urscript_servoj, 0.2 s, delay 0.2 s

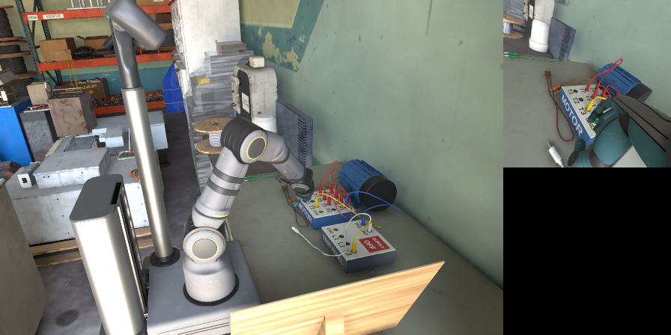R joints 6 20 35 120 59 15 -59, 415 282 127, -20 31 -93, 82 57 2, 19, tips 14 18 90, 14 61 91, 5 37 63. Torso joints 586. Base. Camera 35 -741 764, 19 89 -41, 97 -23 -6
servoj([0.1104, 0.3535, 0.6152, 2.0883, 1.0373, 0.2583, -1.0218])
rq_move(196)
set_thumb([0.014, 0.018, 0.090])
set_index([0.014, 0.061, 0.091])
set_middle([0.005, 0.037, 0.063])
set_torso([0.586])
set_base([0.000, 0.000, 0.0000])

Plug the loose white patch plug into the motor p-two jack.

servoj([0.1305, 0.4329, 0.6543, 2.1869, 1.9817, 0.1856, -1.8084])
rq_move(195)
set_thumb([0.014, 0.017, 0.091])
set_middle([0.005, 0.037, 0.064])
